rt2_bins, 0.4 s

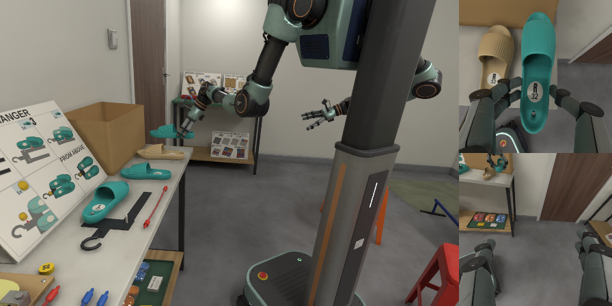R 397 -277 144, 57 66 -49, 81 -56 20, 126, tips 0 -75 146, 12 74 147, -12 74 147. L 562 361 88, 27 44 -86, 85 -53 0, 40, tips 0 29 145, 12 -28 147, -12 -29 145. Base. Camera -553 790 430, 80 -50 -34, -51 -86 7

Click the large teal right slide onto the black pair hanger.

0 128 128 128 128 128 128 0 128 128 128 128 128 128 128 128 128 112 127 136 128 128 77 208 128 126 128 128 129 128 128 129 128 128 128 128
